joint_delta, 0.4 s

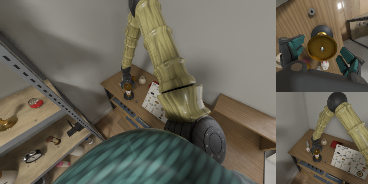R joints 124 18 -3 102 -20 -21 31, 711 -390 165, 0 0 -100, 49 87 1, 104. Torso joints 795. Base. Head -39 50. Camera 111 -49 880, 50 -40 -76, -62 -78 0

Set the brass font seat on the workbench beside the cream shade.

R500500500500500500500472 B500500500 E500500
